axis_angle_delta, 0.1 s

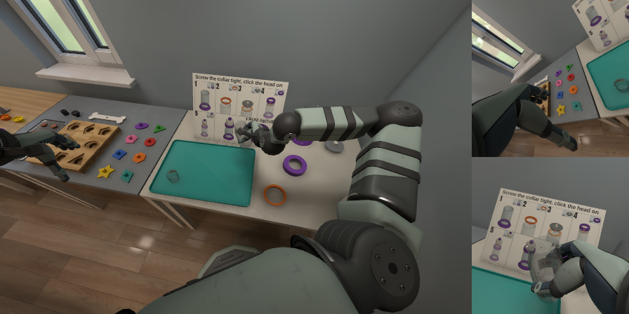R 522 -201 160, 47 43 -77, 76 -65 10, 49, tips 12 8 104, 17 69 105, 3 70 105, -10 68 102. L 463 279 299, 0 -1 -100, -100 0 0, 81, tips 13 10 103, 18 -89 104, 3 -89 105, -11 -90 102. Base. Head -20 54. Camera 122 -25 613, 55 -20 -81, -34 -94 0

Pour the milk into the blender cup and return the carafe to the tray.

right position: 1.0 4.5 -2.4; rotation: 0.94 -0.33 0.00 6.0; gripper: 3.4; thumb: 0.0 2.5 -0.4; index: 0.0 -1.3 -0.2; middle: 0.0 -0.8 -0.1; ring: 0.0 -0.3 0.0
left position: 0.0 0.0 0.0
base: 0.0 0.0 0.0
